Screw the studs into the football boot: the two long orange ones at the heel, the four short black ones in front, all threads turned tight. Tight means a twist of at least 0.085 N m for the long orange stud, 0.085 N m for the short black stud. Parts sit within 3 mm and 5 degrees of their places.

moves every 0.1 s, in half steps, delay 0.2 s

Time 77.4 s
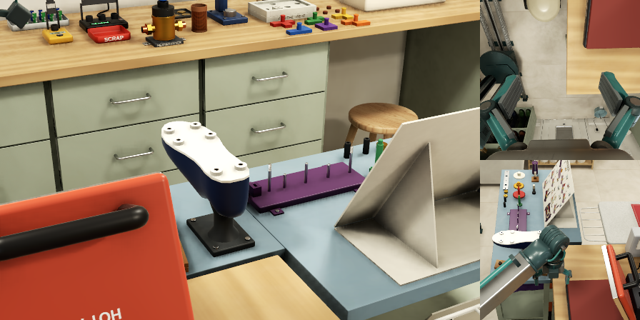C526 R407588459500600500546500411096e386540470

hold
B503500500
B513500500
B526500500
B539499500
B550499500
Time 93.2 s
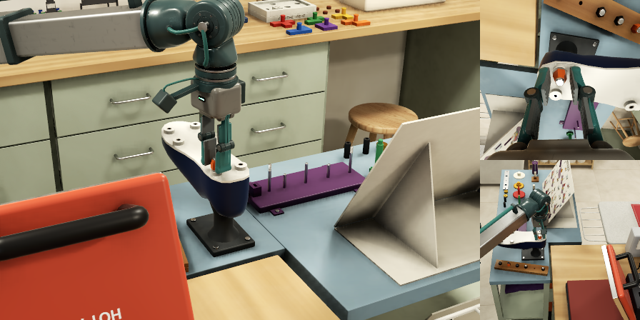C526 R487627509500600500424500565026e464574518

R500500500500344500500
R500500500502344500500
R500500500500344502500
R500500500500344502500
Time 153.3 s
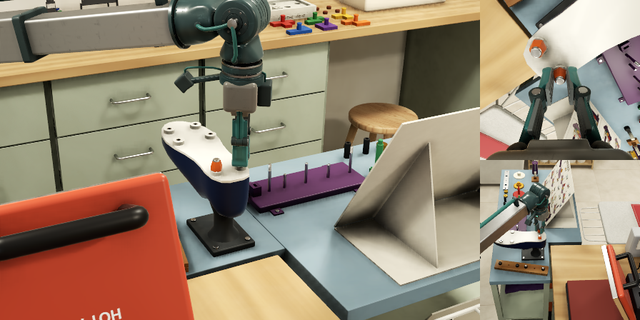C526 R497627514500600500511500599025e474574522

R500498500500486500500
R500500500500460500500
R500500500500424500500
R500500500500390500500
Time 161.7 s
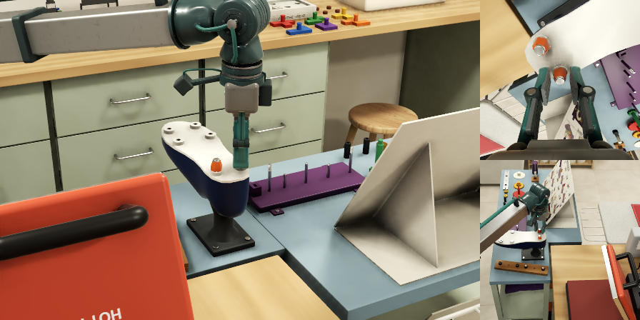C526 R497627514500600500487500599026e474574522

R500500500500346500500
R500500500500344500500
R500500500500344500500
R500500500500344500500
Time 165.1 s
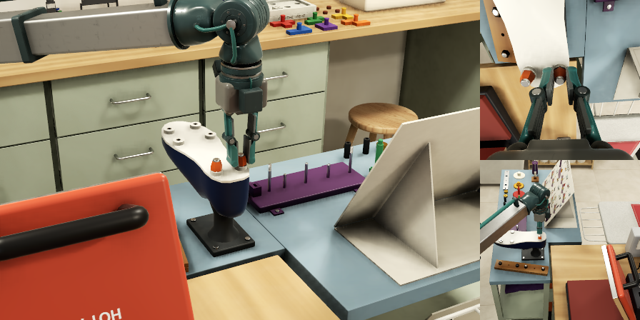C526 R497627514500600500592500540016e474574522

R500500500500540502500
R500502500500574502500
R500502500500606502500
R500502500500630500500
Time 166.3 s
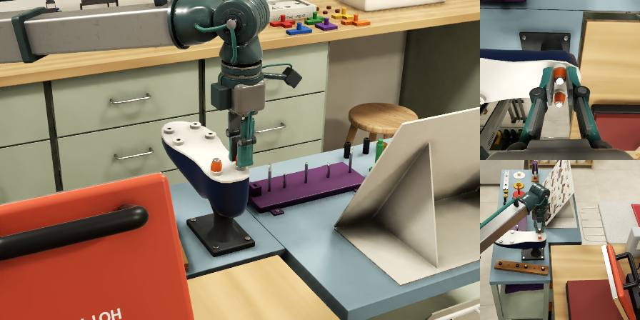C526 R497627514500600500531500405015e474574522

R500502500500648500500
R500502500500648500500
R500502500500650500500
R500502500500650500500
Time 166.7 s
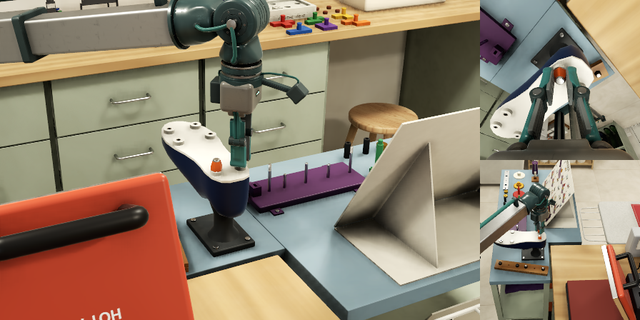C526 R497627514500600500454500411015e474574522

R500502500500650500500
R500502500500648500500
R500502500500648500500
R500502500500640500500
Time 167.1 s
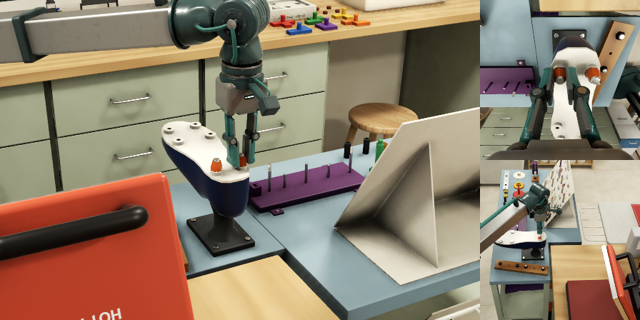C526 R497627514500600500404500471015e474574522

R500502500500626500500
R500502500500606500500
R500502500500584500500
R500502500500562500500
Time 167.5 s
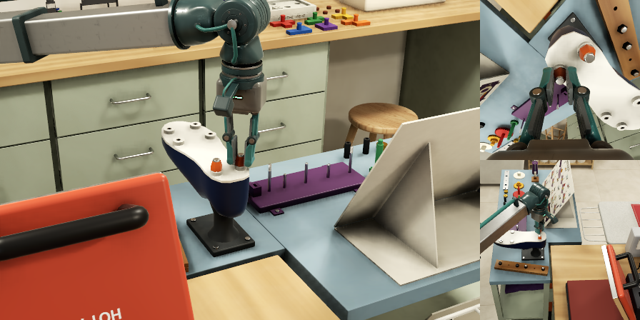C526 R497627514500600500408500539015e474575522

R500502500500544500500
R500502500500528500500
hold
hold
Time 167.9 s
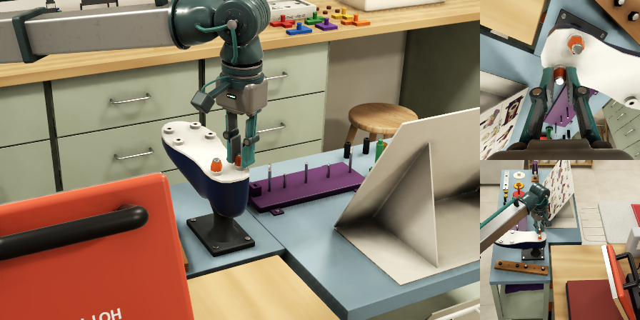C526 R497627514500600500423500564015e474575522

hold
hold
R500500500500500500510
hold
hold
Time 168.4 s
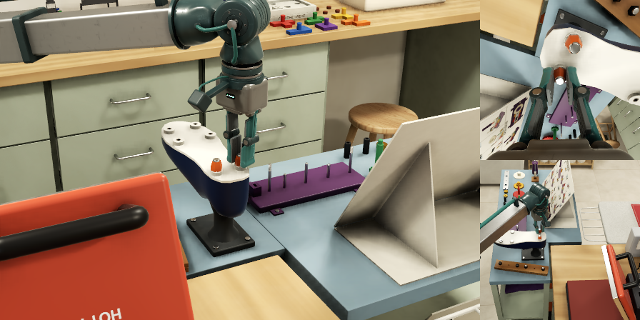C526 R497627514500600500425500566015e474575522

R500500500
R500498500500498500500
R500492500500486500500
R500480500500468500500
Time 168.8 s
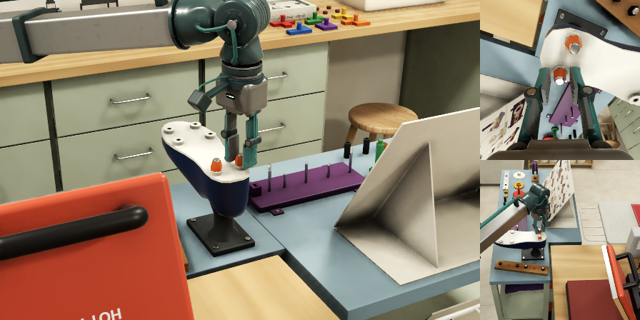C526 R497627514500600500425500566026e474575522

R498460500500434500500
R494442496500402500500
R478438485500376500500
R457444471500360500500
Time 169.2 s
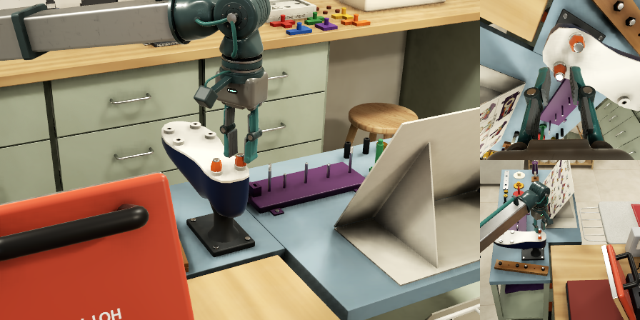C526 R497622514500600500410500543026e474570522

R428460454500352500500
R404478439500350500500
R394494430500348500500
R396508433500348500500
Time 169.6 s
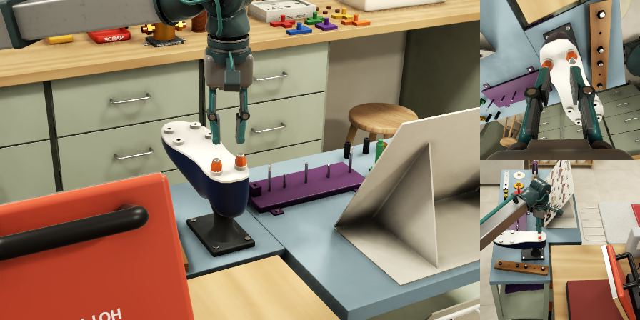C526 R488615508500600500405500469026e465564517

R410526441500348500500
R426548452500350502500
R447576466500356502500
R465600477500366502500
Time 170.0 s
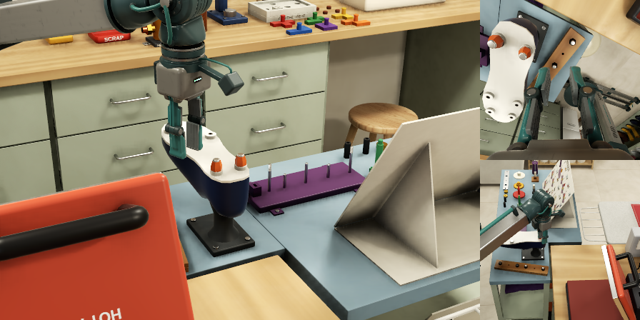C526 R473618498500600500457500410026e451567509

R480622487500394500500
R492632496500424500500
R498632500500456500500
R500620500
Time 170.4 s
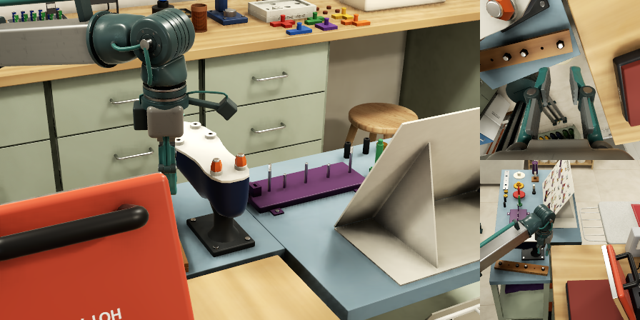C526 R468635495500600500518500402026e447582506

R500592500
R498564500
R498536500
hold
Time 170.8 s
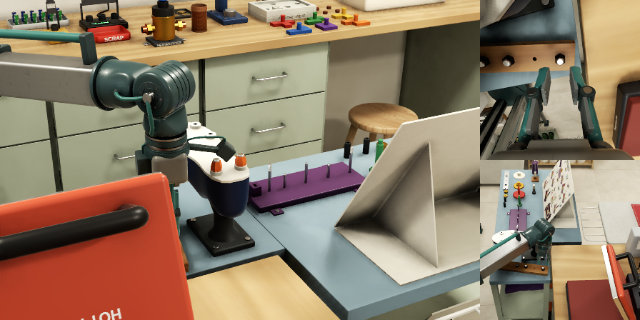C526 R469651495499600500527501404026e447596506

R500506500
hold
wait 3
R500502500
hold
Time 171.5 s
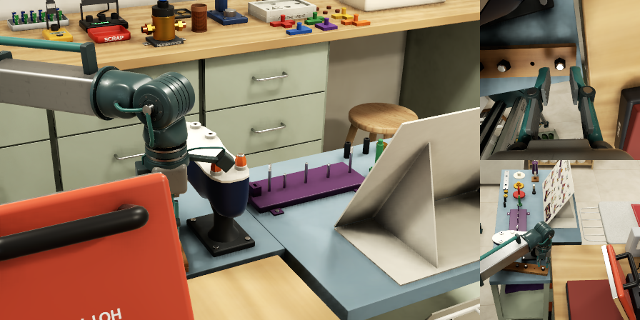C526 R468653495500600500527500404026e446598506

hold
R500506500
R500514500
R500528500
R502540500
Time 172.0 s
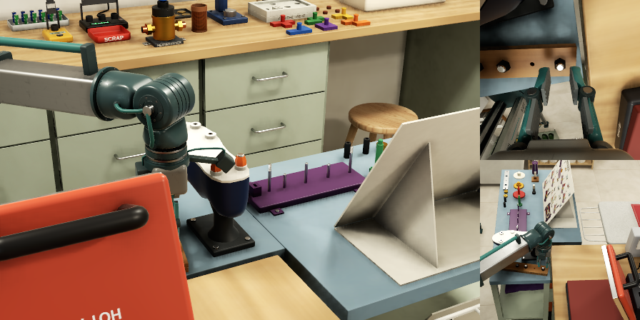C526 R468654495500600500527500404026e446599506

R502540500498500498500
R500532500
R500518500
R500508500500500500500
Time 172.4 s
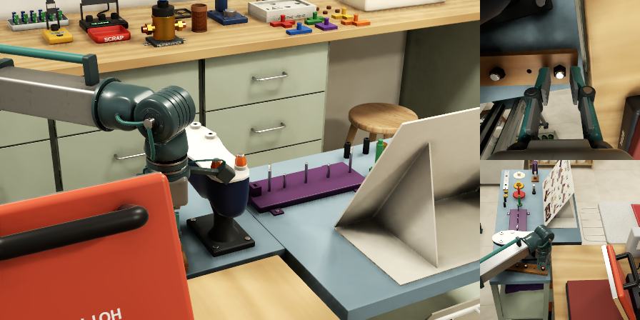C526 R469660495500600500527500404026e446604507

R500504500
hold
hold
hold
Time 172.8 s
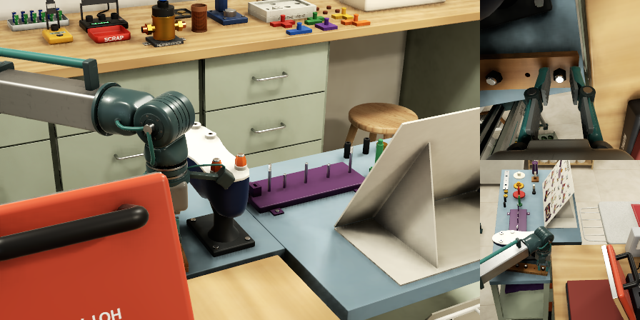C526 R468661495500600500527500404026e446605507

R500500500500500500474
hold
hold
hold
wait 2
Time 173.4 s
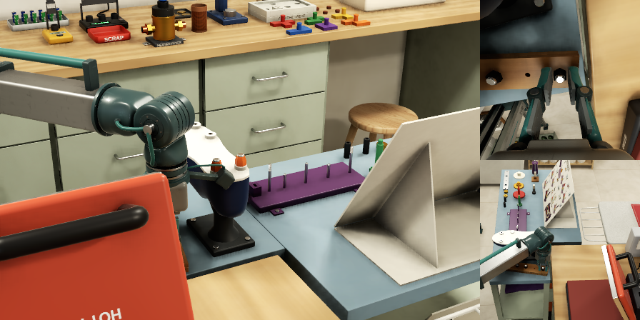C526 R468661495500600500527500404016e446605507

R500494500
R500486500
R500468500
R500444500
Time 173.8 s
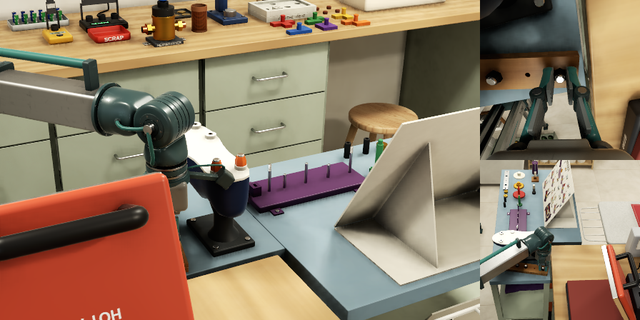C526 R468661495500600500527500404015e446604507

R500414500500496500500
R500386500500490500500
R500364500500470500500
R500352502500442500500
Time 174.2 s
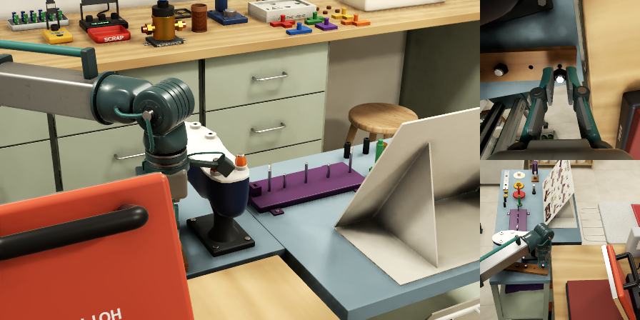C526 R469652495500600500528500404015e446595507

R500352508500412500500
R499362518500388500500
R501386540500374502500
R502414566500366502500
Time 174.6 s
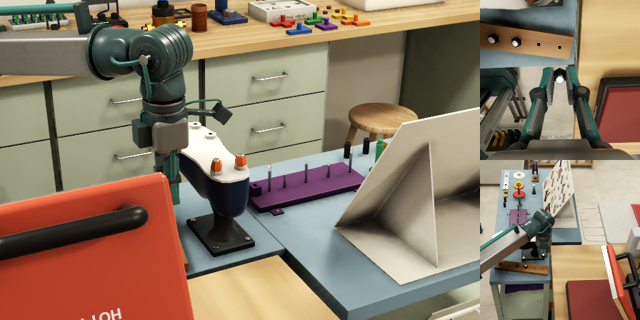C526 R469629496501600500556499417015e446574507

R503444598500364502500
R502470624500362500500
R501488642500362500500
R501498652500362500500
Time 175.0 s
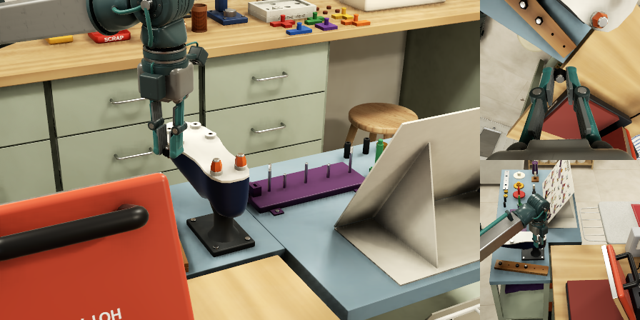C526 R469616506500600500596500473015e447564519

R501508642500364500500
R502520624500368500500
R501530590502384500500
R502536554502410500500
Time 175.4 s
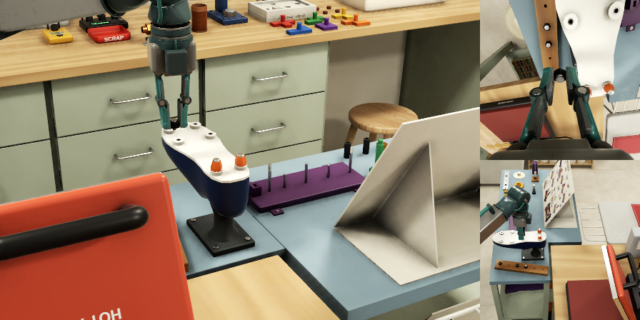C526 R469615529500600499589500545015e446565539

R501532526502440500500
hold
R500510502500486500500
hold
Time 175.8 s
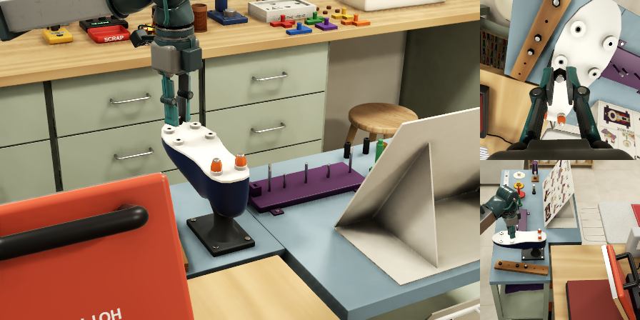C526 R469620538500600500559500581015e446570544

hold
R500500500
hold
R500502500
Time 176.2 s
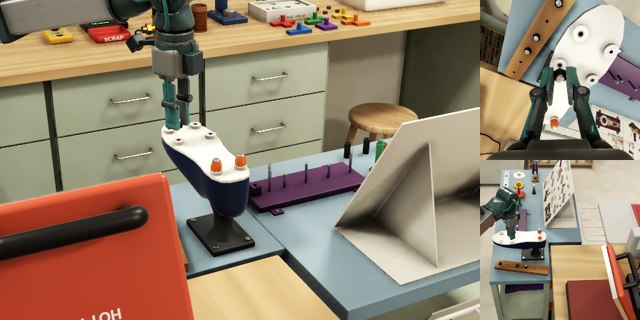C526 R469621538500600500556500583015e446570545

R500506500
R500510498
R500514498
R500514498
R500516500
R500516500
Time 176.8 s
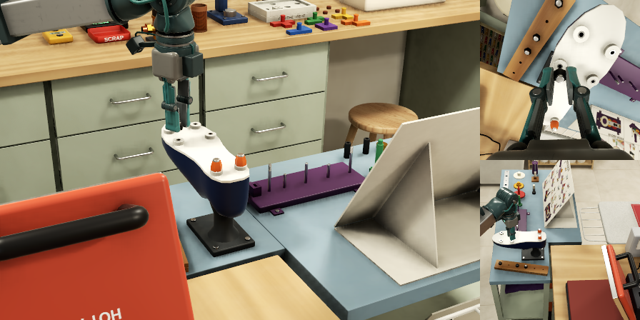C526 R469623538500600500556500583015e446572544

R500516500
R500514500
R500512500
R500510500
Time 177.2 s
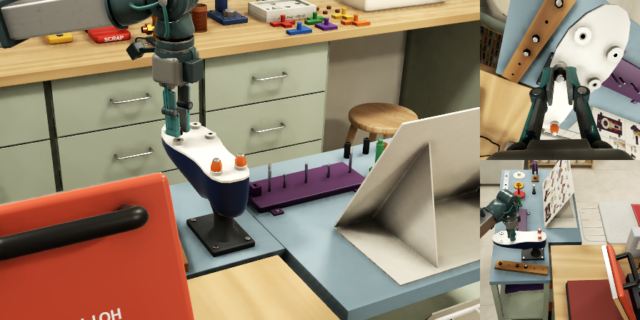C526 R469625537500600500556500583015e446574544

R500510500
R500510500
hold
R500500500
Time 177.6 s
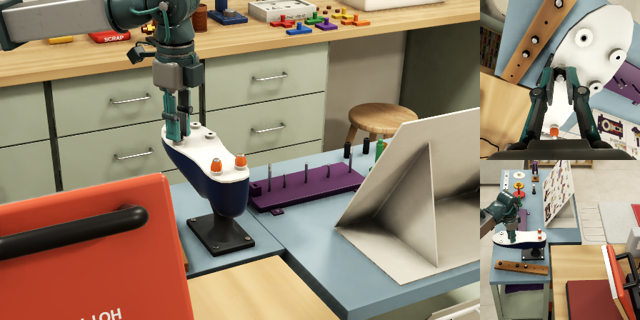C526 R469627538500600500556500583015e446575544

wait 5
R500500500500526500500
R500500500500556500500
R500500500500594500500
R500500500500620500500
